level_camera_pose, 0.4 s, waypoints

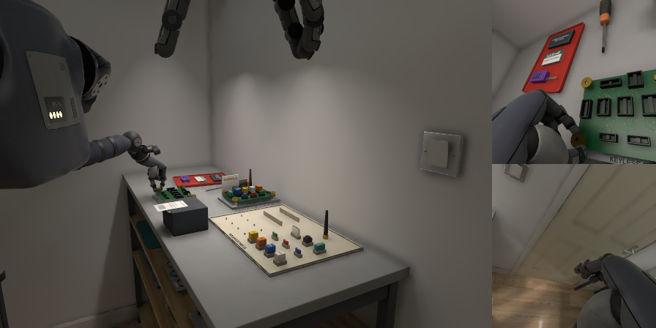R -10 -40 304, 0 100 0, 100 0 6, 96, tips 15 -12 123, 21 106 124, 4 106 125, -13 107 122, -28 104 102. L -345 371 1262, -1 100 -1, -50 -1 -87, 7, tips 15 -31 124, 15 -61 126, 6 -45 63, -10 -42 56, -22 -42 51. Base. Camera 414, 0 21 98, 100 0 0
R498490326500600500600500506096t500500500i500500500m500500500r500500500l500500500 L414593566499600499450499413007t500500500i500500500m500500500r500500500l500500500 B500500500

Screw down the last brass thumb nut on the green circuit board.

L414593565500600500404499474000t501487496i502514496
